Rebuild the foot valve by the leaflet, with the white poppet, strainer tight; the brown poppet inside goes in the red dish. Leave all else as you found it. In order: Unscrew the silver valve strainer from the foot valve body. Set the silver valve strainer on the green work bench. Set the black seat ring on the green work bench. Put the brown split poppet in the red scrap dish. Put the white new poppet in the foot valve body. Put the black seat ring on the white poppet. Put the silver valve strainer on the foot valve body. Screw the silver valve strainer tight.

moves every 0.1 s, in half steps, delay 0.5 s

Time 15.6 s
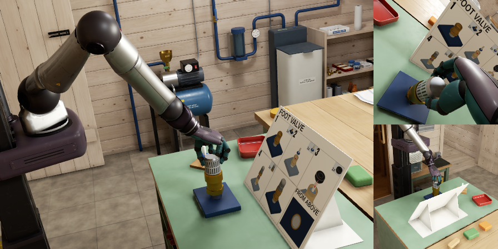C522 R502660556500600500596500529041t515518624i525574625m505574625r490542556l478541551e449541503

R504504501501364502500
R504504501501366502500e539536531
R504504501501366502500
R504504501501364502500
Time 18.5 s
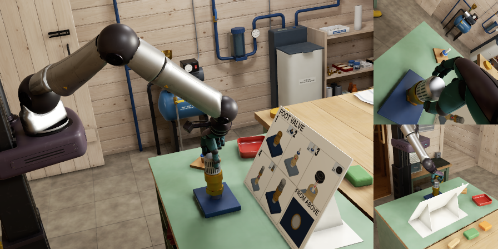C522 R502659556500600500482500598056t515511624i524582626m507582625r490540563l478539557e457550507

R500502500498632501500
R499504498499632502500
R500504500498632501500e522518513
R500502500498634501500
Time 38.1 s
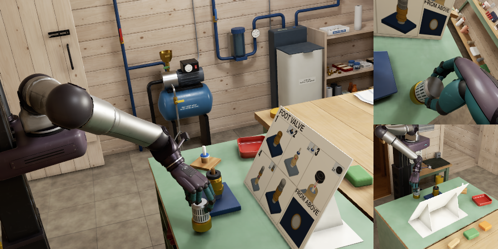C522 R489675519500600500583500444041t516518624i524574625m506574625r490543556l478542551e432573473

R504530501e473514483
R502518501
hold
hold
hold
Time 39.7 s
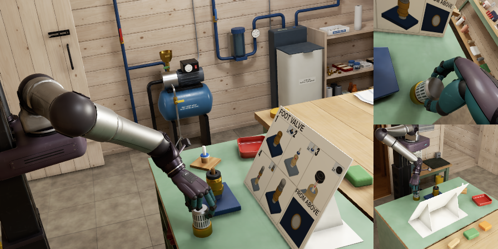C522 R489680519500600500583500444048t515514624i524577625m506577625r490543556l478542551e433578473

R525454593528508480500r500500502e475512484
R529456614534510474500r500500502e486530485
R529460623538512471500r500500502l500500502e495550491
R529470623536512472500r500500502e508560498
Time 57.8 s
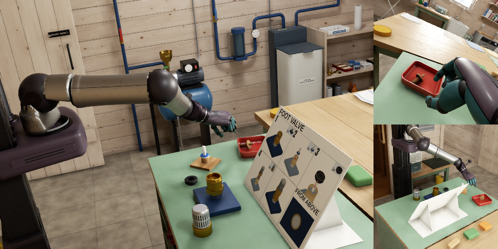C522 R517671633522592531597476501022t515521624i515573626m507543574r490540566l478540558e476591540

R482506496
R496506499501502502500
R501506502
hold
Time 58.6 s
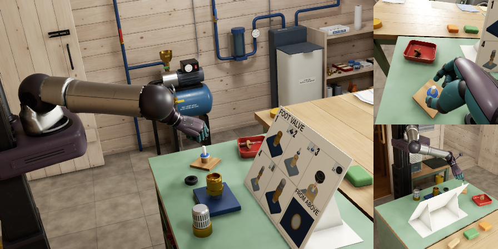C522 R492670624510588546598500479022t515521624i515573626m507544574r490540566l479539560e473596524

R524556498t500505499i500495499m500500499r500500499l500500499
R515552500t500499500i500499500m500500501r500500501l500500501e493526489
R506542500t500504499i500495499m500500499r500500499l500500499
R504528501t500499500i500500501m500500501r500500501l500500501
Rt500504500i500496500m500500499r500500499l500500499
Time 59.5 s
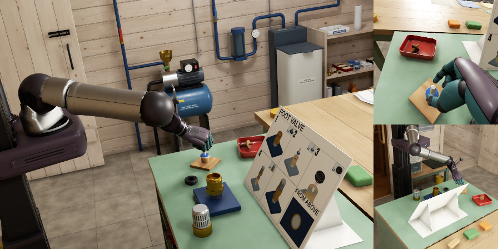C522 R496680623510588546598500479014t515526623i515567625m507543574r490540566l479539559e472601525

Rt500504500i500495500
Ri500495500
Rt500504500i500495500
Rt500504500i500495500
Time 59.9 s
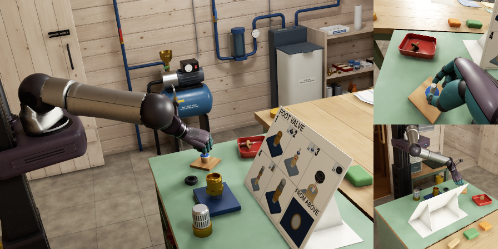C522 R496682623510588546598500479013t515527624i515566626m507543574r490540566l478539560e472602525

Ri500495500
Rt500503500i501495500
Rt500504500i501494500
Ri501494500
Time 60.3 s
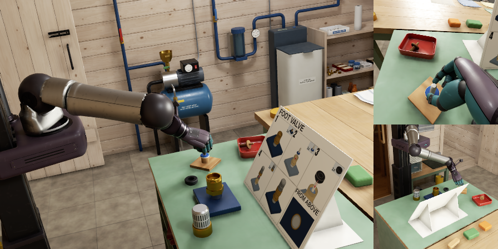C522 R496682623510588546598500479010t515529624i516564626m507543574r490540566l478539560e472602525

Rt500502500i500497499
Rt500506498i501493497m500500498r500500498l501500498
Rt501511496i502489495m500500497r500500497
Rm500500497l501500497
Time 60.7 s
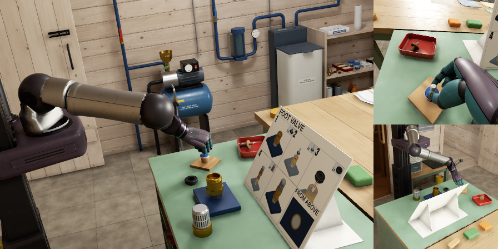C522 R496682623510588546598500479004t515532624i516559626m507543574r490540566l478539560e472602525

Rt501512496i502488496m500500497r500500497l501500497
Rm500500497r500500497
R502494501m500500497r500500497l500500498
R502480501m500500497r500500497l500500498
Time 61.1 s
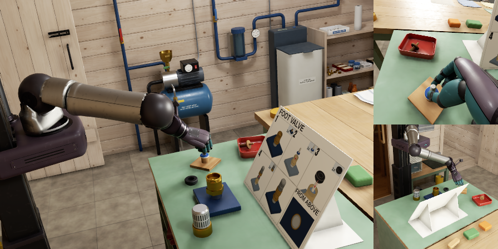C522 R496681623510588546598500479002t515533625i516557626m507543574r490540566l478539560e472602525

R503460497t502508498i501492497m500500497l500500498
R504444493500504500500t501505499i500495498m500500497r500501498l500501498
R505432472500510500500m500501498e492452455
R507428440500516500500t501505499r499502500e481448430
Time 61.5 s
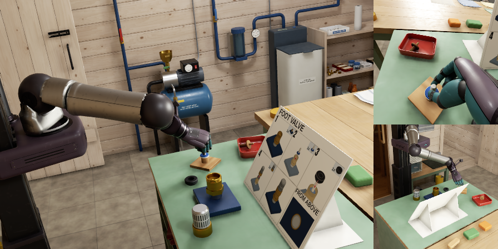C522 R496682623510588546598500479001t515534624i517557626m507544570r490540562l479539556e472602525

R509432402500522500500m500500501e466446405
R512442375500528500500t502506498i501494498l500500501e455440388
R512454358501534502500t502508498i501493498e443448379
R513466349499536502500t501509498i501492498m500500499r500500499l500501500
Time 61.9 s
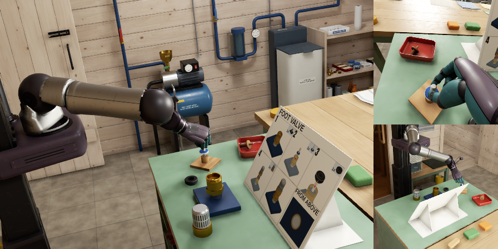C522 R496675623510588546598500478002t515534624i516557626m507544566r490540559l479540553e472598524

R513474347498536501500t501510497i502491497m500501498r500501498l500501498e420460381
R512486344498536501500t501510497i502489496m500501497r500501497e411460385
R511496350500534500500t501511497i502488496e404468389
R513502356500532500500e400470396
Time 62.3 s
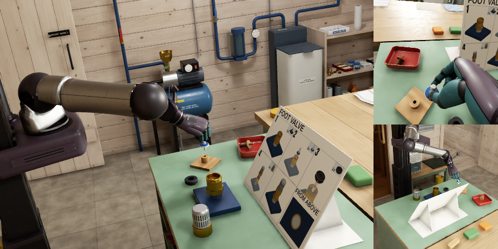C522 R497663608516588545594499467002t515533624i516557625m507544566r490542559l479540553e469590512

R513508378500524500500e406474413
R509512409499518502500m500500499e422480432
R507512442e442480455
R505510472498506501500
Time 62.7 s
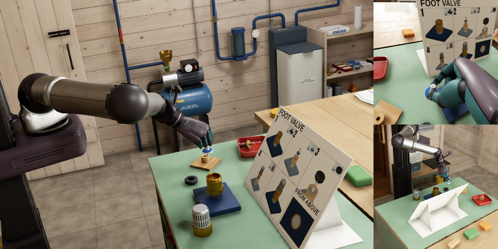C522 R499658582525588540585500448002t516534624i516557626m507545565r490543557l478541552e458584494

hold
hold
R502502501
hold
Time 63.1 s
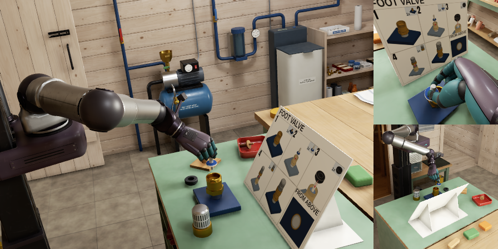C522 R501658560531588536576500435002t516534624i516557626m507545563r490543557l478541551e446581482

hold
hold
R504516501
R504530501
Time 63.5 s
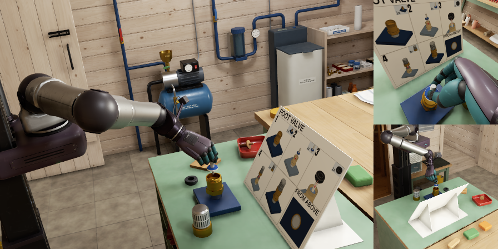C522 R502659556531588535574500433002t516534624i516557626m507545563r490543557l478541551e444581480

R504542501
R504546501
R502546501e481528482
R502542501
R502530501
hold
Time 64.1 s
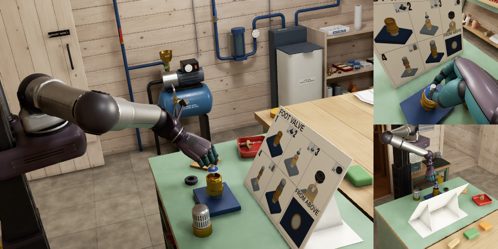C522 R502661555531588535574500433002t516534624i516557626m507545563r490543557l478541551e444581480

hold
hold
Rt501509497i501491497
R503502503t500503499i500497499
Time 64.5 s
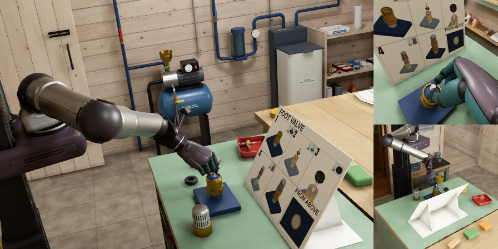C522 R502668555531588535574500433002t516534624i516557626m507545563r490543557l478541551e445587481

R503500503t500499500i500501500
R502496501t500497500i500503500
R502486501t500495500i500505500
R502474501t500483500i499519499m500499505r500499502l500499502
R500460506t500478500i499525500m500499504r500498506l501498506
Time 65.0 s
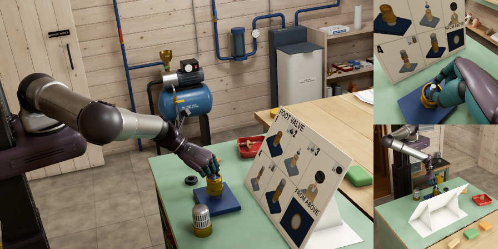C522 R502669555532588535574500433002t516534624i516557626m507545563r490543557l478541551e445588481

R494452516500498500500t500483500i500519500m499499508e474456480
R476454544500496500500i500509500m499500506r500499503l500500502e493468498
R460468573499494502500t500498500m500500506r500500502l500500502e517486516
R441496605499492502500r500500502e546516541
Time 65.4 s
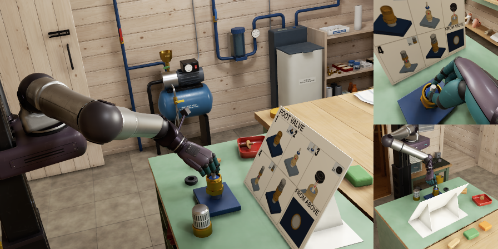C522 R502668555532588535574500433007t515531624i516560626m507545563r490543557l478541551e445587481

R431526620499492502500m500500502
R429556623498490501500r500500502l501500502e570574583
R432580616498490501500r500500502
R442600599499490502500
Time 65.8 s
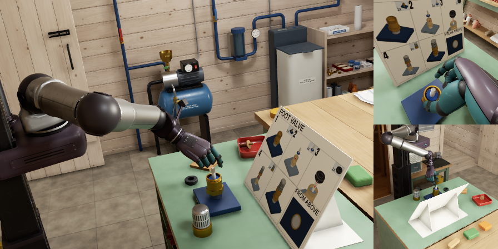C522 R500660558531588535575500434038t515511625i515583626m506544570r490541562l478539557e445582481

R453606581499492502500
R467594556e519570557
R479574537498496501500e507554535
R491544519
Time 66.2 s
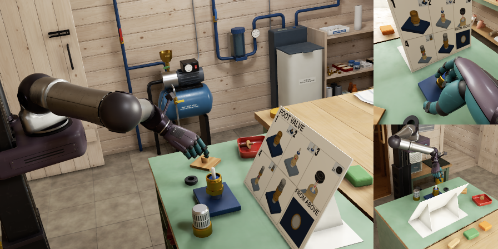C522 R489662576529589536578500437038t515510625i515583626m506544574r490541564l478539558e457589493

hold
hold
R502506501
hold
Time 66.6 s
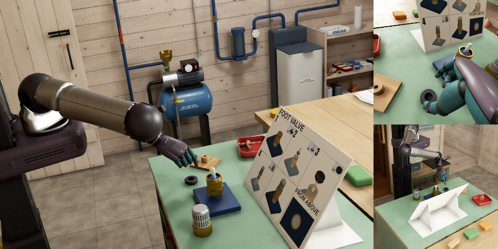C522 R480678591526589536581500441038t515510625i515583626m506544574r490541566l479539560e465604509

hold
hold
R513518494
R520534489
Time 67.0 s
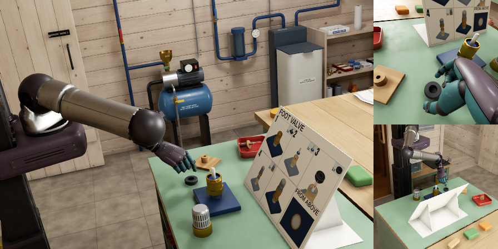C522 R478683593526590536581500442038t515510625i515583626m506544574r490541566l479539560e466608512

R521550486
R516556490
R509552495
R506542498e489520490
R502528501
hold
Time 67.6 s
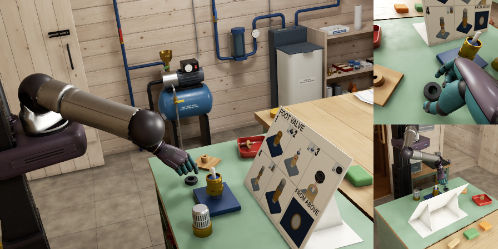C522 R480686592526590536581500442038t515510625i515583626m506544574r490541566l479539560e465608511

hold
hold
Rt500504500i500496500
hold
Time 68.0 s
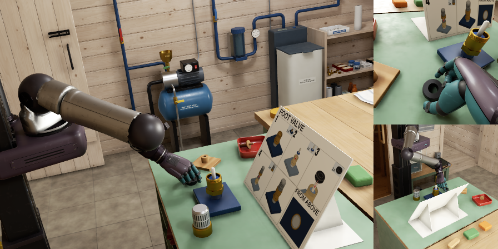C522 R481694591526590536581500442038t515510625i515583626m506544574r490541566l479539560e465611512

Rt500504500i500496500
Rt500504500i500495500
Ri500495500
Rt500503500i500494500
Rt500504500i500494500
Rt500503499i500496499
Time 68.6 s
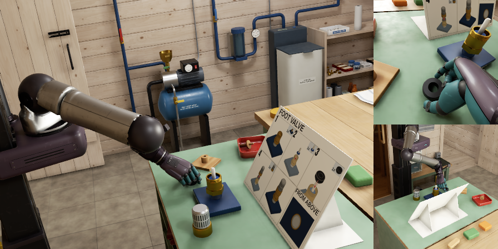C522 R481695591526590536581500442034t515513625i515581626m506544574r490541566l479539560e464613512

Rt500508499i500493499m500500498r500500498l500500498
Rt500512498i501489498m500500497r500500497
Rm500500497l501500497
Rt501513498i502487498m500500497r500500497
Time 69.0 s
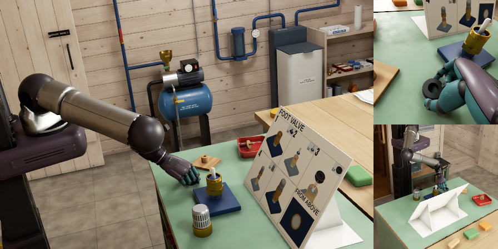C522 R481695591526590536581500442029t515516625i515575626m506544574r490541566l479539560e464613512

R504502501m500500497r500500497l501501498
R504488501m500500497l500500498
R504470501m500500497r500500497l500500498
R504442499
R505416495500502500500m500500497r500501497l500501498e498448468
R512390484500504500500e492432455
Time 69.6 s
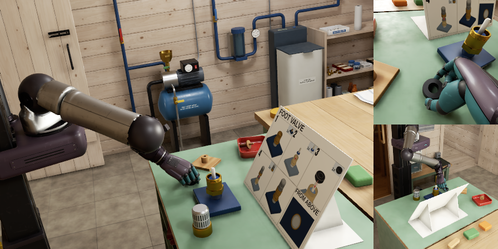C522 R481695591526590536581500442027t515517624i515574626m506544570r490541563l479539557e464613512

R520374468500506500500m500500497r500501498l500501498e483412438
R534374448500506500500e466402420
R544384426500506500500e445396403
R557412404498506501500t502512498m500501499r500501499l500501499e422398388
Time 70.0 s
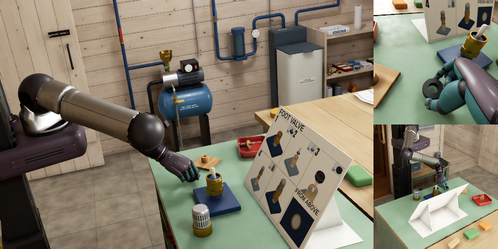C522 R482690591526590536581500442027t515517624i516574626m506544567r490541559l479540554e465609511

R566442389498506501500e405412385
R569476386e400432396
R565504394500504500500e403456410
R552522416
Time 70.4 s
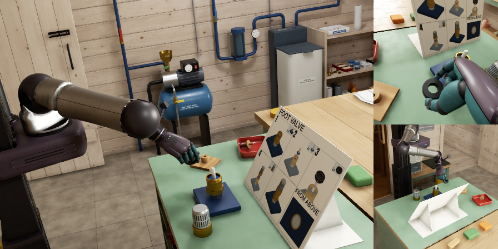C522 R484669586527589536579500439027t515517624i516574626m506544564r490542557l478541552e463597503

R536528441500504500500
R520520468500502500500
hold
hold
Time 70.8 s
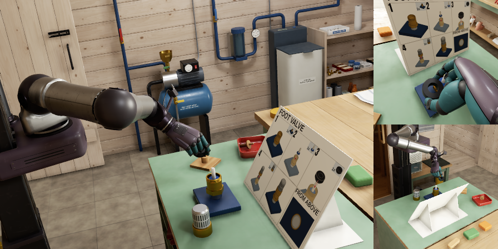C522 R494657568528590534577500437027t516517624i516574626m506545563r490542556l478542551e452583487

R504504501
hold
hold
R502516501
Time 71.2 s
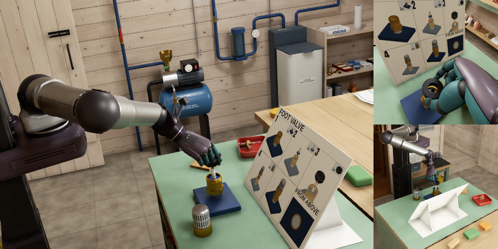C522 R501660556528590534576500435027t516517624i516574626m506545563r490542556l478542551e444581481

R502528499
R502540499
R504544501
R503542503e480524480
R503536503
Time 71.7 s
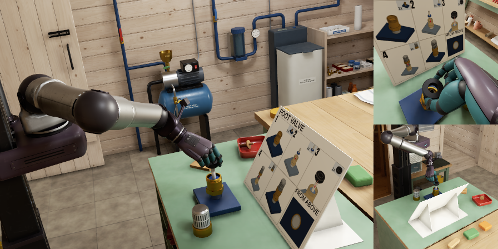C522 R502661556529590534576500435027t516517624i516574626m506545563r490542556l478542551e444581480

R502530501
R502524501
R502516501
hold
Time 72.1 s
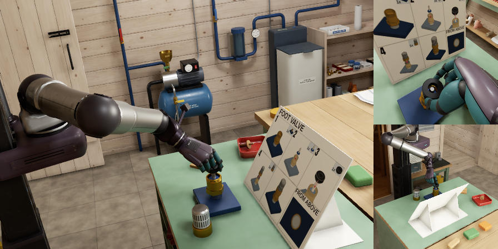C522 R502666555528590534576500435027t516517624i516574626m506545563r490542556l478542551e445584481

hold
hold
R502502501t500509499i500491498
Rt500503500i500497500
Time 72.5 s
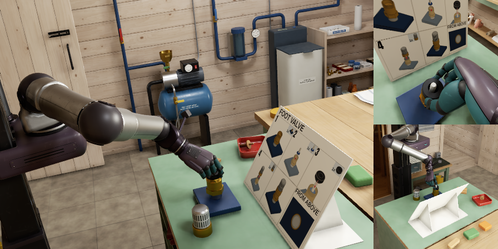C522 R502671555529590534576500435027t516517624i516574626m506545563r490542556l478542551e445589481

R502500501t500499500i500501500
R502498501t500497500i501503500
R502488501t500495500i500505500
R502478501t500490500i500511500m500499505r500499502l501498502
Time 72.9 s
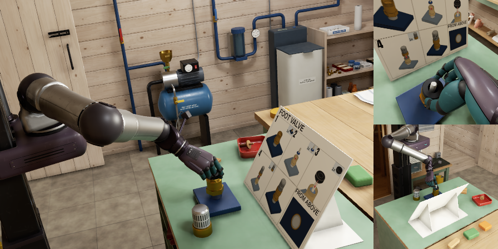C522 R502672555529590534576500435027t516517624i516574626m506545563r490542556l478542551e445589481

R502464501498498501500t500494500i500508500m500499506r500498506l500499503
R502456499499496502500m500500506r500500505l500498506e467448476
R497456482493488506500m500500506r500499503l500500504e449430466
R492462461488480509500m500500505r500500502e431414458
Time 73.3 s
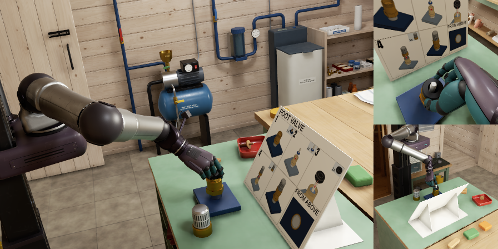C522 R501671555529590534576500435031t516515624i516577626m506545563r490542556l478542551e445589481

R481472430479466514500i499500500m500500504r500500502l501500502
R473484408472454518500m500500502r500500502l500500502
R467498393463446518500r500500502
R464512390461442517500r500500502l500500501e402376489
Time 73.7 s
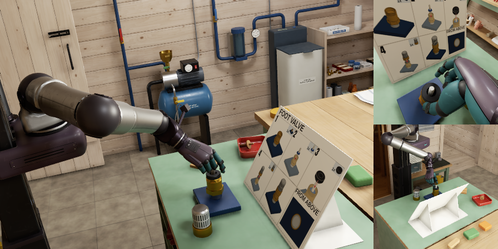C522 R501664555527590534577500436042t515508624i516585626m506544569r490541561l478540556e445584480

R466526395462444514500e413408492
R470534404466450511500r500499502e425440489
R478536425473462507500l501499501e438468484
R484532448480474503500e447488479
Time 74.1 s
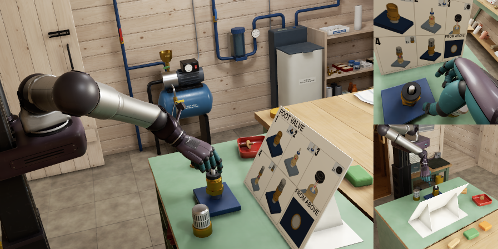C522 R497660542514596526589500454042t516508624i515585626m506544574r490541564l478540558e436568477

R493524473e453496479
hold
hold
hold
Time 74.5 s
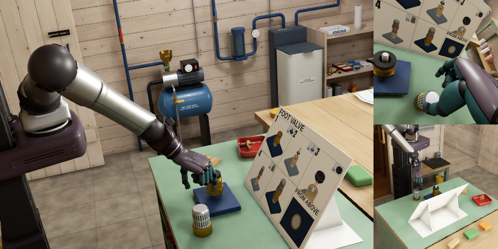C522 R491664524501600507599500484042t516508624i515585626m506544574r490540566l478540559e427552477

hold
R502502501i501501500m500500501
Rt499495501i502506501m499501512
Rt499488501i505511501m499514535
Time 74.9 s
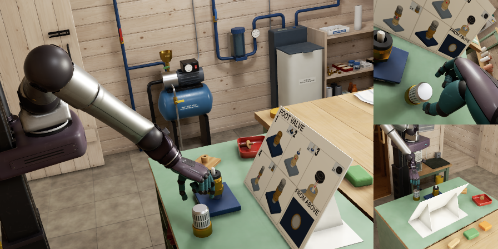C522 R489667519500600500600500492042t516508624i515585626m506544574r490540567l479539560e426552476

Rt500483499i506517499m499536547
Rt500485498i506512498m501557537
Ri504508498m501544517
Rt500496499m501527502
Rm501512499
hold
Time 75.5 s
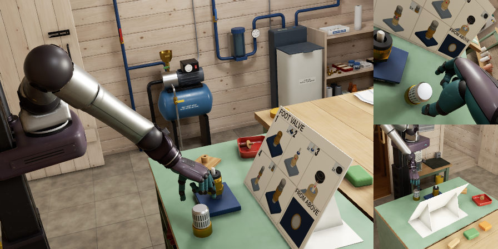C522 R489667519500600500600500492057t515499626i518595627m505549599r490540567l479539560e425552476

hold
R504518501t500511501i500486501m500488500
R505532503i500489501
R505548503t500515501i501488500m500488500
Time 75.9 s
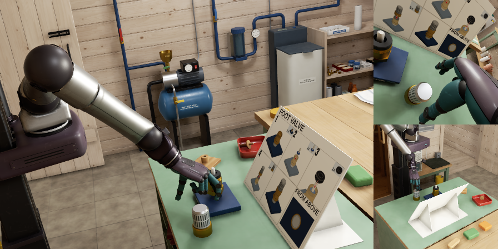C522 R489667519500600500600500492096t515488623i523606624m506601625r490540567l479539560e425552476

R503552503t500512500i501490500m500488500
R502554501t500503500i500499500m500498500
R502550501t500507500i500497500m500495500r500501498l500500498e466548468
R502542501i500496500m500496500r500501500l500500499e463540469
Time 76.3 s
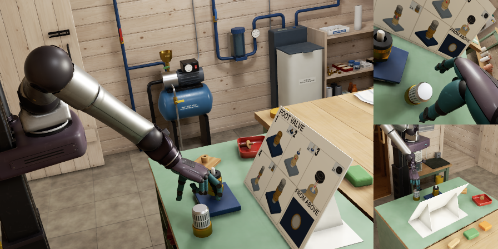C522 R489668519500600500600500492090t515494624i523597626m507599625r490540567l479539560e426552476

R502532501t500505500i500496500
R502520501t500499500i500501500m500499500l500500501
Rt500504500i500498500m500498500r500500499
Rt500501500m500499500r500499500
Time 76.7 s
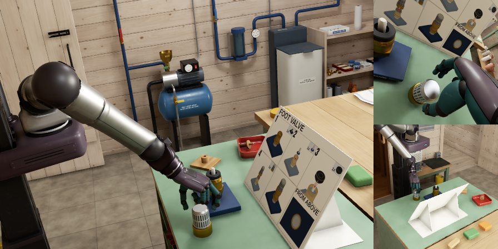C522 R489677519500600500600500492069t515505624i524589626m507589625r490540566l479539560e428561474

Rt500504500i500498500m500498500r500500499
Rt500499500i500499500r499500500
hold
Rt500504500i500496500m500495500
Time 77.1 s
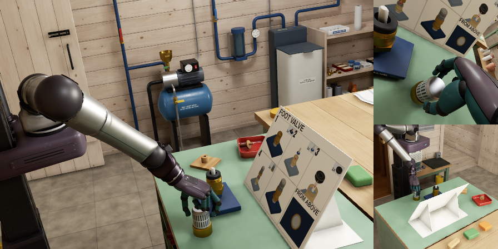C522 R489681519500600500600500492061t515509624i524586626m506585625r490541566l479539559e428568472

Ri500495500
Rm500495500
Rt500504500i500495500m500495500
Rt500499500i500495500m500495500
Ri500494500m500495500
Ri500494500m500500499
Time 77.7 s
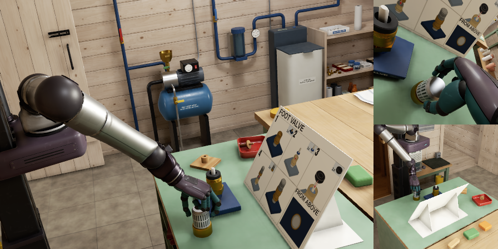C522 R489681519500600500600500492056t515511625i524583626m506582625r490540566l479539560e428568472

Rt500501500i500499500m500499500
Rt501517498i499494499m500493498r500500499l500500499
Rt502532493i498487497m499485496r500500497l501500497
Rt503541487i498480494m499481493
